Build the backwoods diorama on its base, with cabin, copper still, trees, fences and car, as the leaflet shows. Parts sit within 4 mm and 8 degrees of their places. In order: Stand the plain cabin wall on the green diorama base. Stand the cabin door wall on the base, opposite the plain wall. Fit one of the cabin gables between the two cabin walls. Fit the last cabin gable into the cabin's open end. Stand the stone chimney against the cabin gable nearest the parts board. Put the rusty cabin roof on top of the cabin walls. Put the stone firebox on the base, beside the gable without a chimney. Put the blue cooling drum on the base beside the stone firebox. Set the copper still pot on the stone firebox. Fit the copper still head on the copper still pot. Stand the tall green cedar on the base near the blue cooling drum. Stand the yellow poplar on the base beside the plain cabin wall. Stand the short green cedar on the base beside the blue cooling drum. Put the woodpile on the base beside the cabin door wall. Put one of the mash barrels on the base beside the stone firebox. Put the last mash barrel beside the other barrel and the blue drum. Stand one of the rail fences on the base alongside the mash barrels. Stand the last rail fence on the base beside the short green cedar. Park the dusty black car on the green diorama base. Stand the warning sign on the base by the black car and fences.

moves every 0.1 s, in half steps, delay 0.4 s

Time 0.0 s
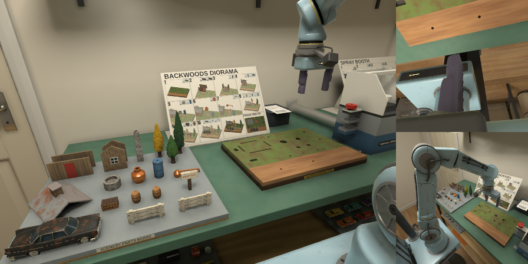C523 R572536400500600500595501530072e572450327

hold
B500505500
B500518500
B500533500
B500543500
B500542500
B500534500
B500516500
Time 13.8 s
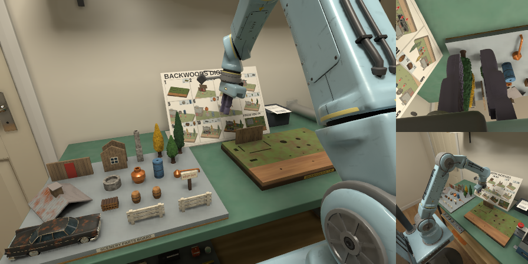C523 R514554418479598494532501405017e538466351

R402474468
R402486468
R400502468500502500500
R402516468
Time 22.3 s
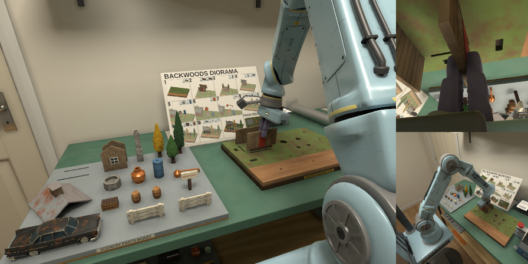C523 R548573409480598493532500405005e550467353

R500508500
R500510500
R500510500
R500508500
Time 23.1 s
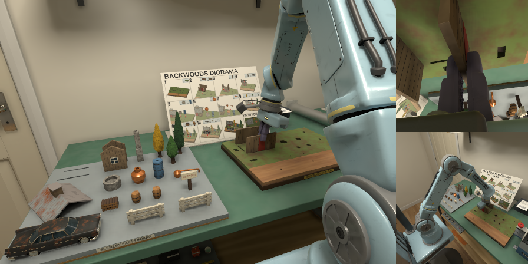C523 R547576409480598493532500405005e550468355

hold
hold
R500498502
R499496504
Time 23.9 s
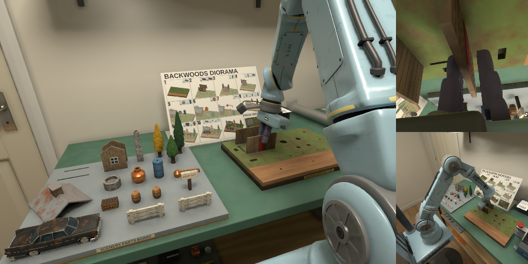C523 R547577409480598493533500406014e550469356

R456450493
R429460490
R409474486498502500500
R400484482
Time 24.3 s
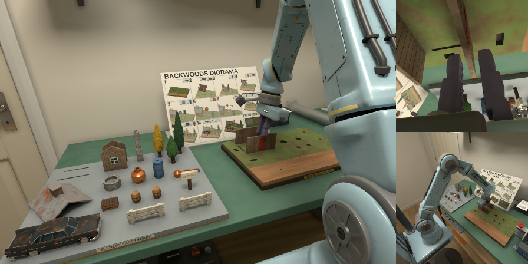C523 R546569409480598493533500406017e549466353

R398490482
R393490483
R395490483
R397490484e466500487
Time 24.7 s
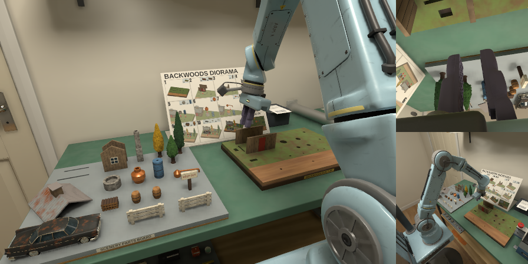C523 R530562406480598492532499405017e543462346

R395490483
R397492484502502500500
R396492481
R396490481
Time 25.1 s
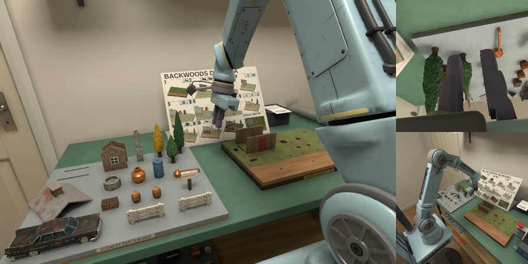C523 R507559402480598492532499405017e533461343

R397494484
R395500483
R395504483
R395508483
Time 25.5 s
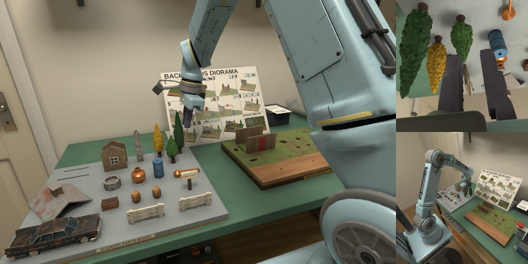C523 R484557398480598493531500405017e524462340

R397510484
R398510482500502500500
R404516483
R411524486
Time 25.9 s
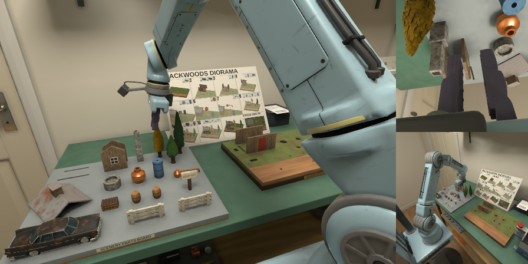C523 R461558395480598493531499405017e513466340

R434528491
R464528495
R484520497
R496510499
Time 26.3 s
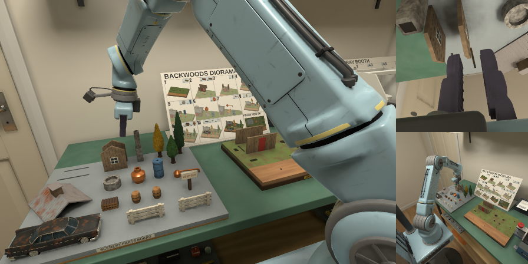C523 R439561391481598493530499405017e500474340

hold
hold
hold
hold
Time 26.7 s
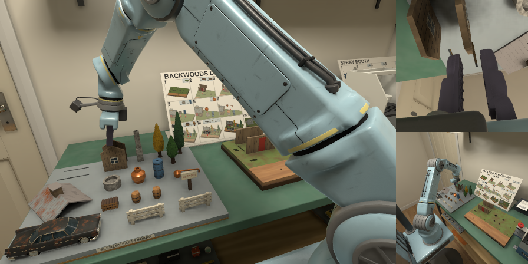C523 R431566389481598493530499405017e493480341

R500508500
R498516500
R498522500
R500524498
R502526498
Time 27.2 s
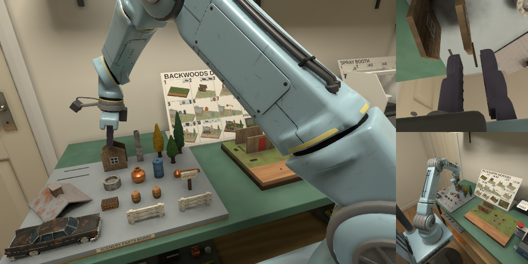C523 R432566390480598493530499405017e493480341

R502526498
R500518498
R500508498
R500502498
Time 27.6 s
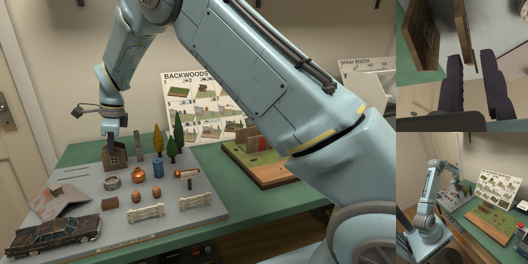C523 R431571389480598493530499405017e492481342

hold
hold
R500500500500500500489
hold
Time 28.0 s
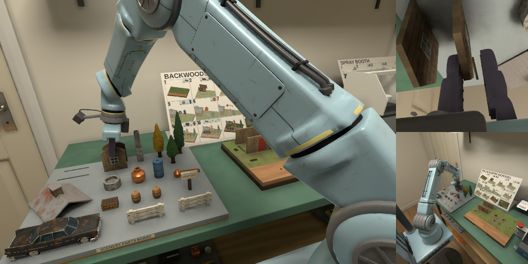C523 R432574389480598493530499405017e491483342

hold
hold
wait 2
R500500500500500500497
hold
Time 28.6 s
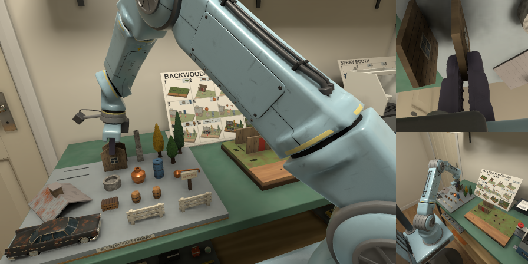C523 R432574389480598493530499405005e491483342

hold
hold
hold
R500484500
R504466501
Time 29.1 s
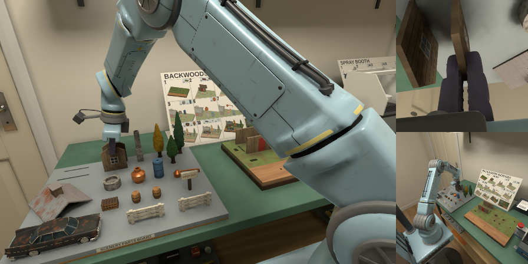C523 R432574389480598493530499405005e491483342

R520446504500494500500
R541434510500486500500
R564430515500478500500
R580432518500474500500
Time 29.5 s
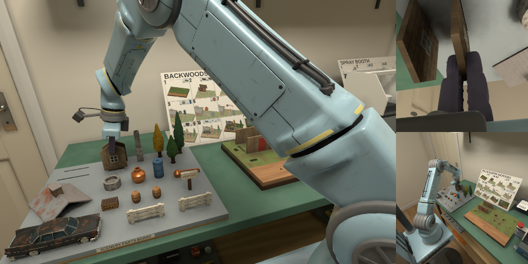C523 R432572389480598493530499405005e491482342

R588438520500470500500
R592442520500468500500
R590446520498468498500
R591448522500468498500
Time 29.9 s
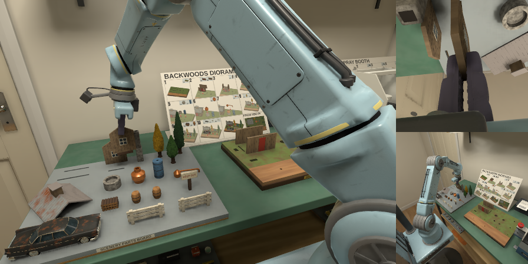C523 R442558391481598491542500409005e500475341

R595460523500466500500
R602476522500464500500
R601496524498464498500
R603506525498464498500
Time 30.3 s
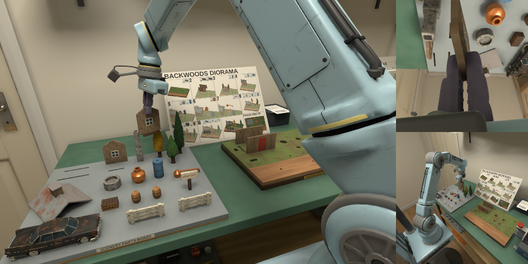C523 R462545396484598487562500422005e513467340

R607512525500462500500
R609514526500462500500e551498518
R603514525500464500500
R605516525500464500500
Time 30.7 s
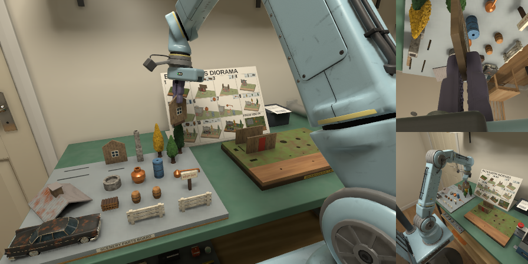C523 R484541401488598483581500441005e525463341

R606518523500464498500
R603522525500464498500
R587530522500468500500
R572538516500476500500
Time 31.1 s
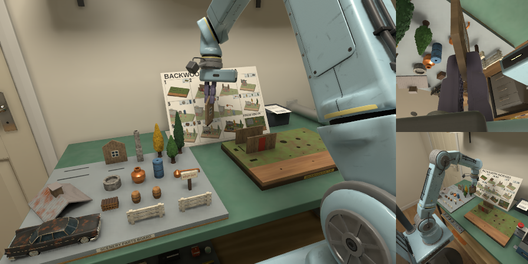C523 R508544407492598480594501466005e535462345

R541538508500488498500
R516534503500496498500
R502520502
hold
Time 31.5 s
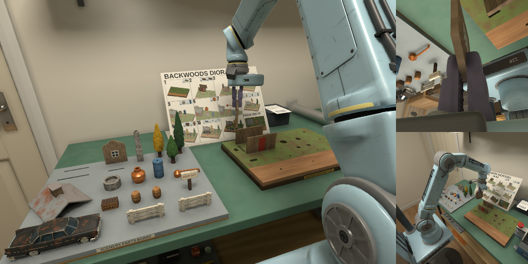C523 R529550412497598479600501491005e544464349

R500500500
hold
R498502500
R498506498
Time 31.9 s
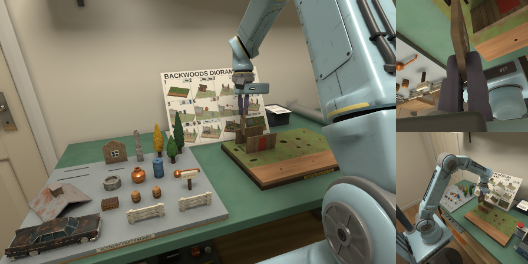C523 R532556413499598479600500495005e545466352

R499514496500498502500
R500524498500486502500
R502532500500474500500
R500536500500468500500
R500536498500466500500
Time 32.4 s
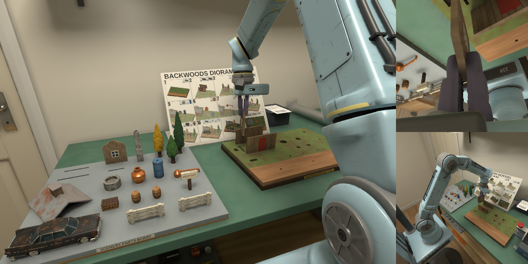C523 R532556412499598479600500495005e545466353

R500532498500466500500
R502526500500468500500
R502516500500482500500
R500510500
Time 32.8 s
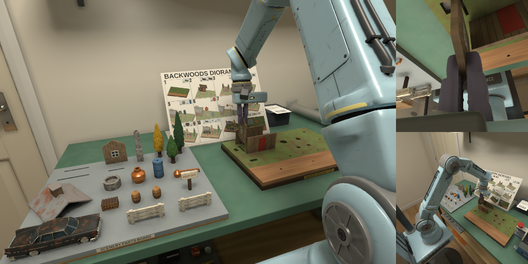C523 R532564412502598479599501515005e545469355

R500506500
R500506500
R500504500
R500504500
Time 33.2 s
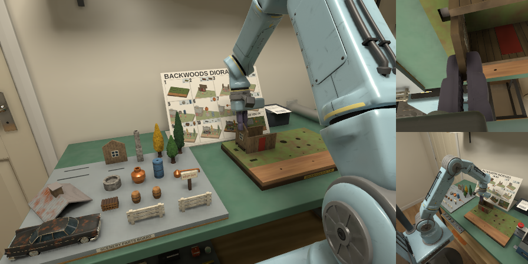C523 R533569412506598480594501533005e545471358

R500508500
R500510500
R500508500
R500508498
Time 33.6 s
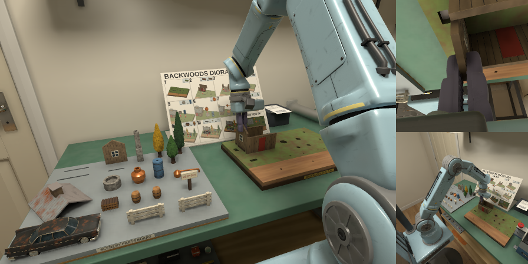C523 R532570412506598480595501532005e545471358

hold
hold
R500502500500500500508
hold
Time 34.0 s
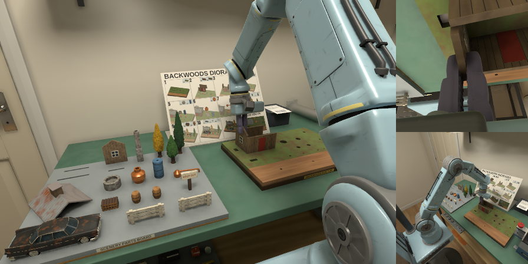C523 R533572412506598480595501533005e545472359

hold
hold
hold
R496498499
R494492499
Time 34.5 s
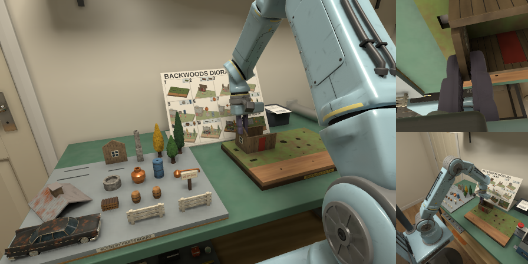C523 R533572412506598480595501533013e545472359

R496476499
R498460500500500500503
R488444498500504500500
R472436496500510500500
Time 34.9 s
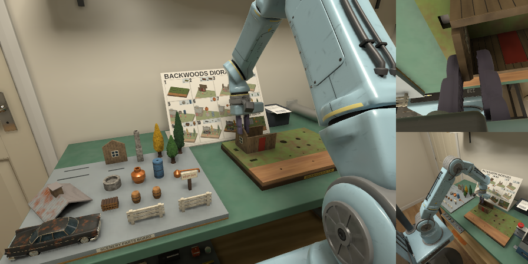C523 R532572412506598480595501533014e545472359

R448442494500520500500
R428454492500530500500
R418464492500536500500
R418472490498538500500
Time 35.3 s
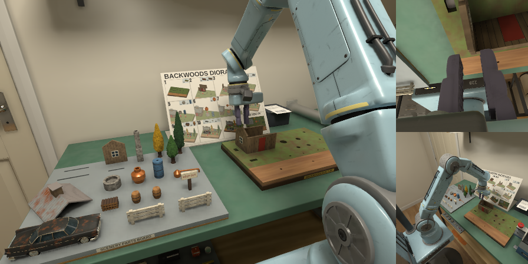C523 R530562411506598480595501530017e545469356

R418476490498538500500
R416478491500536500500
R414476491500536500500
R418476492500536500500
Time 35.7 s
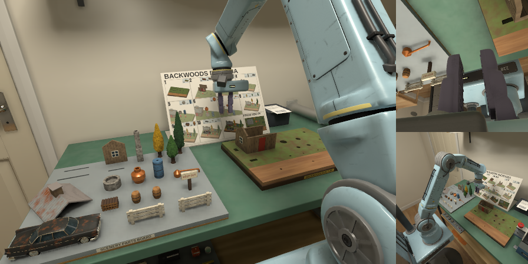C523 R514552410501598479600500507017e539466351

R420478492500538500500
R416482491500538502500
R416494491500536502500
R416506491500536500500
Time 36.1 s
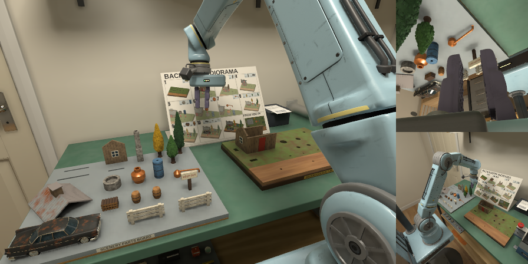C523 R496547408496598479598500479017e531466349

R416518491500538500500
R416524491502538500500
R420522492502536500500
R416522489500536502500
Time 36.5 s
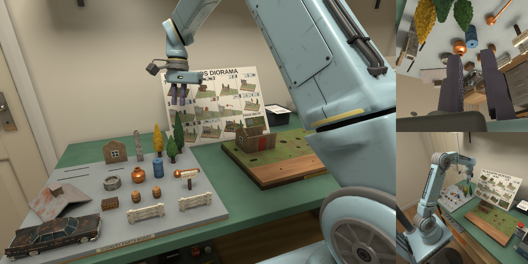C523 R478544406490598481588500452017e523468348

R416524491500538502500
R418526494500538500500
R418530492500538500500
R420534492500536500500
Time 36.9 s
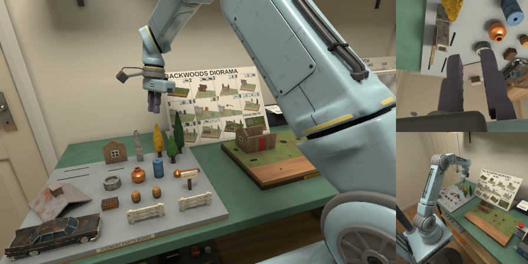C523 R459549404486598485571500429017e512472348

R424540493502534502500
R434546495502530502500
R456544495500520500500e471532504
R478534498500508500500
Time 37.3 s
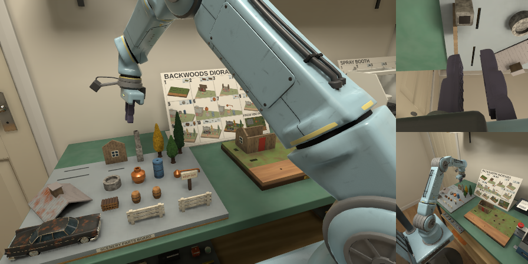C523 R441555402482598489547499412017e501479347

R494518501
R496506499
hold
hold
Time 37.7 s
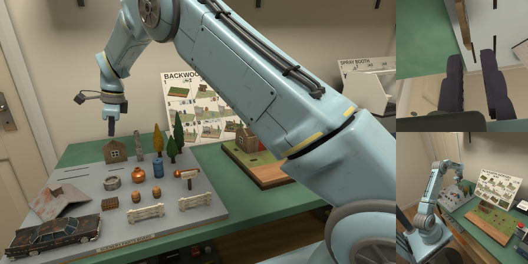C523 R429564400481598493530499405017e491487347

R500508498
R500516498
R500522500
R500526500
R502528498
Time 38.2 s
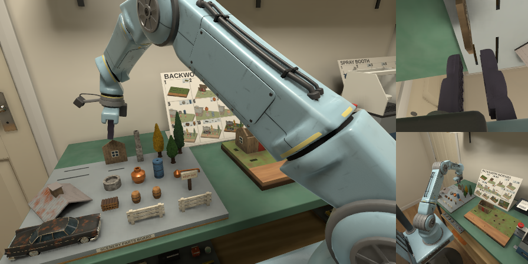C523 R428566400480598493530499405017e490488347

R501526496
R501516496
R500508498
hold
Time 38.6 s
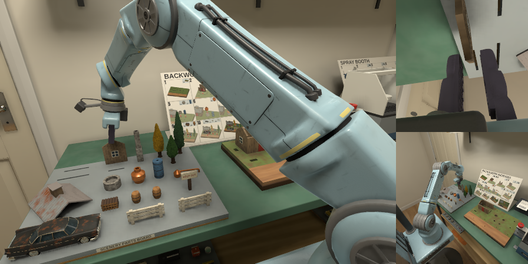C523 R428570400480598493530499405017e489490348

R500502500
R500502500500500500489
R500500500
hold
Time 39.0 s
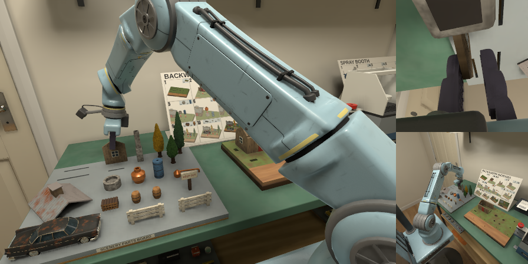C523 R428574399480598493530499405017e489490348

hold
hold
R500500500500500500497
hold
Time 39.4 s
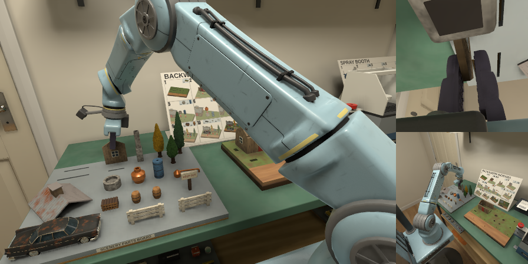C523 R428574399480598493530499405006e489491348

hold
R500484500
R502464500
R506438501500498500500
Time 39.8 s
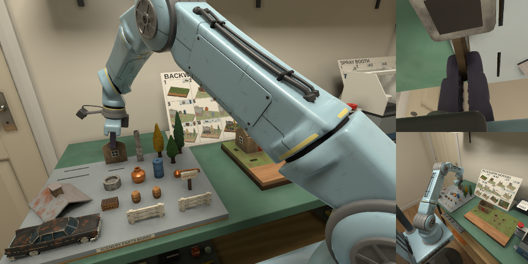C523 R428574399480598493530499405005e489491348

R512420502
R518404504500496500500
R522398502500494500500
R530404504500492500500
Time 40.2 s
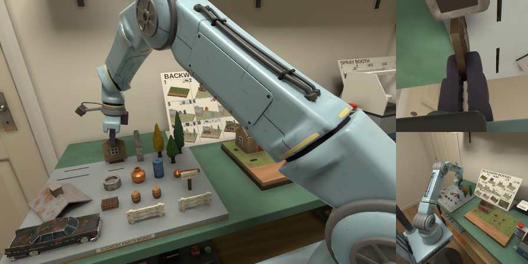C523 R428571400480598493530499405005e489489348

R540418506500490500500
R561434510500484500500
R581452512500478500500
R593464516500474500500
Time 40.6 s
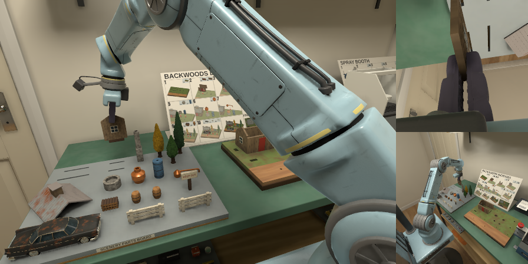C523 R432551400480598492533499406005e495481345

R601466516498472498500
R603468516498472498500
R601470516500472500500
R605480517500472500500
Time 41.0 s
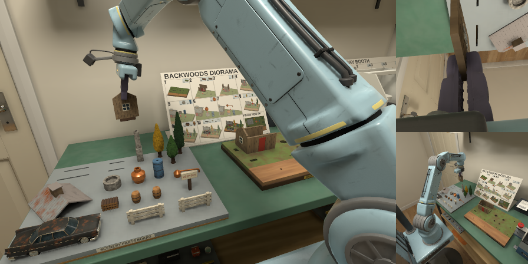C523 R445536402481598490544500410005e504473343

R605492517500472498500
R605508517500472498500
R605518517500472500500
R603524516498472500500
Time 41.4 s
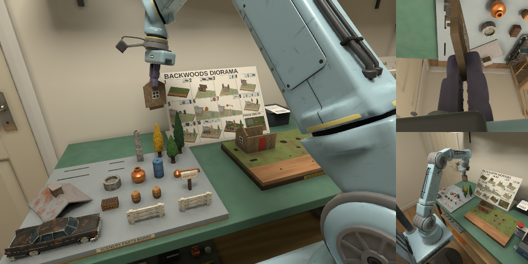C523 R467528406483598487563500422005e517467343

R605526517500472500500
R605526517500472498500
R605526517500470498500
R602526518500470500500
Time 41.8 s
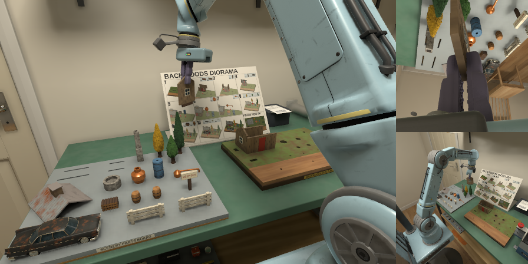C523 R490529409486598484578500437005e528463344

R603526516500472500500
R605526517500472498500
R605528517500472498500
R603532516500472500500
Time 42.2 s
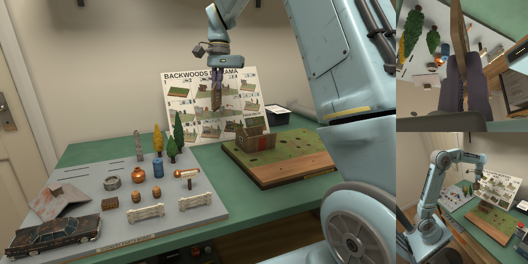C523 R513535413491598481590500456005e537463347

R601538516500474500500
R585544515500478500500
R567550511500482498500
R538546505
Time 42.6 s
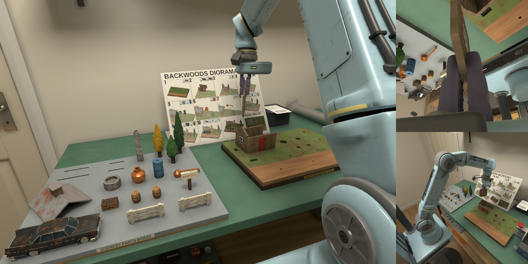C523 R536541417495598480597500477005e546465350

R512536502500498500500
R502518500
R500506500
R500500500
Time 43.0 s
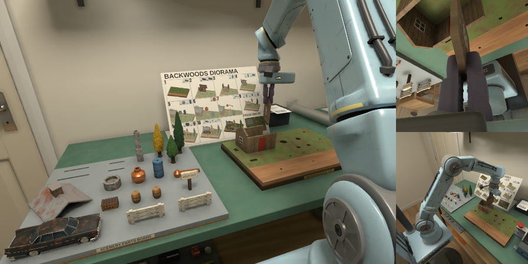C523 R555551420498598479600501494005e553469356

hold
R500502500
R498506500
R498514500500498500500e507504505
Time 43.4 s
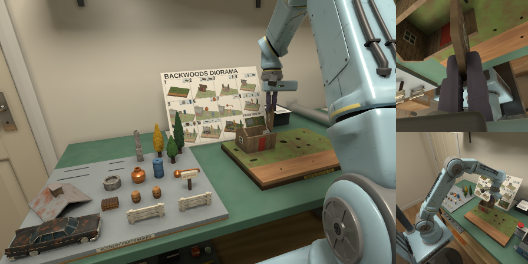C523 R557556421498598479600501495005e554470358

R498524500500486500500
R502532500500474500500
R500536500500468500500
R500538500500466500500
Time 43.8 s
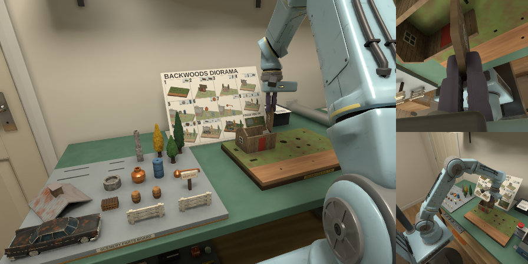C523 R557557421499598479600500495005e554471358

R500532498500464500500
R502526500500468500500
R500516500500482500500
R500510500
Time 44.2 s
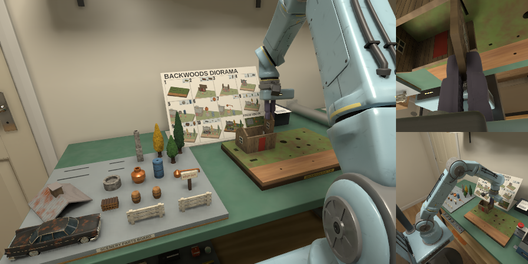C523 R557564421502598479599501515005e555473360

R500506498
R500506500
R500504500
R500504500
